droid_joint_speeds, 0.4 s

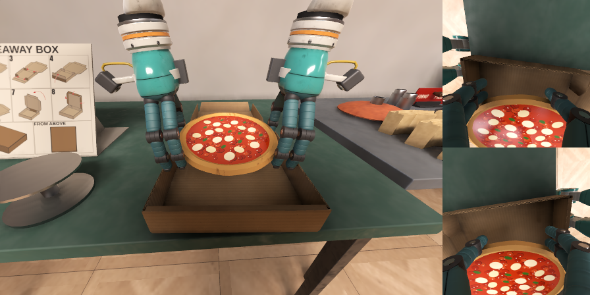R joints 97 55 -88 106 94 -69 -104, 447 -108 102, 1 10 -100, -100 9 0, 96, tips 0 -57 146, 12 56 147, -12 56 147. L joints 124 43 -124 104 -62 42 69, 447 77 100, 1 -11 -99, 100 8 0, 96, tips 0 57 146, 12 -56 147, -12 -56 147. Torso joints 471. Base. Head -1 32. Camera 198 -1 243, 85 -1 -52, -1 -100 0

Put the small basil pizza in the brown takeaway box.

[-0.09, -0.01, -0.03, -0.05, -0.07, 0.05, -0.04, 0.25, 0.000, 0.002, -0.003, 0.000, 0.000, 0.000, 0.000, -0.001, -0.003, -0.09, -0.09, -0.02, -0.08, -0.04, -0.06, 0.02, 0.25, 0.000, 0.000, 0.000, 0.000, 0.000, 0.000, 0.000, 0.001, -0.003, 0.000, 0.000, 0.000, 0.000, 0.00, 0.00]
